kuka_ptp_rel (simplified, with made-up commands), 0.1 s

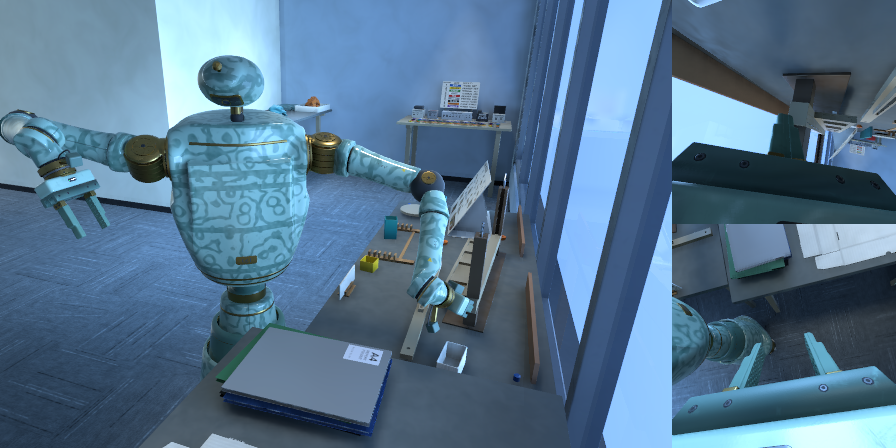R joints 58 111 -38 135 145 -77 -7, 326 -332 382, 25 40 -88, 84 -54 -1, 56. L joints 82 57 -119 83 93 -119 12, 384 576 104, -31 79 -54, -93 -36 0, 0. Torso joints 317. Base. Camera 1350 -39 744, -91 23 -35, 24 97 2

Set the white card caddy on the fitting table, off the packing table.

L: PTP_REL {A1 0.24, A2 0.00, A3 0.06, A4 0.14, A5 0.30, A6 -0.40, A7 0.14}
L: GRIP(0.1)
